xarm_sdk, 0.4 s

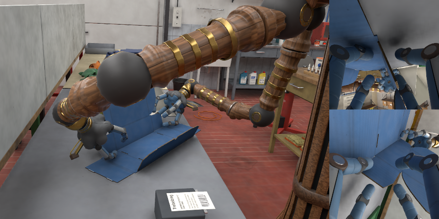R 618 -96 56, 12 92 -36, 60 23 77, 64, tips 0 -42 179, 42 0 179, 0 42 179, -42 0 179. L 634 240 43, -3 -76 -65, 81 36 -46, 64, tips 0 42 178, 41 0 179, 0 -42 179, -41 0 179. Base. Camera -51 1076 558, 46 -83 -33, -86 -50 6
right.set_servo_cartesian([618.2, -95.7, 56.3, 115.3, -31.6, 158.9])
right.set_gripper_position(279)
right.move_thumb(0.0, -42.0, 179.3)
right.move_index(42.1, 0.5, 179.2)
right.move_middle(0.1, 41.6, 179.2)
right.move_ring(-42.0, 0.2, 179.2)
left.set_servo_cartesian([633.8, 239.7, 42.6, -144.7, 37.2, 137.2])
left.set_gripper_position(280)
left.move_thumb(0.0, 41.6, 178.4)
left.move_index(40.8, -0.3, 178.6)
left.move_middle(0.0, -42.4, 179.0)
left.move_ring(-41.2, -0.1, 178.9)
base.move(0.0, 0.0, 0.0)

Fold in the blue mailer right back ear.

right.set_servo_cartesian([611.0, -96.7, 57.9, 115.5, -31.2, 158.7])
right.set_gripper_position(278)
right.move_thumb(0.0, -42.6, 179.6)
right.move_index(42.0, 0.2, 179.6)
right.move_middle(0.2, 42.4, 179.3)
right.move_ring(-42.3, -0.1, 179.4)
left.set_servo_cartesian([635.0, 243.8, 32.6, -146.3, 38.4, 135.8])
left.set_gripper_position(278)
left.move_index(81.8, 28.8, 179.6)
left.move_middle(0.0, -42.1, 178.9)
left.move_ring(-41.0, -5.0, 178.0)
base.move(0.0, 0.1, 0.0)
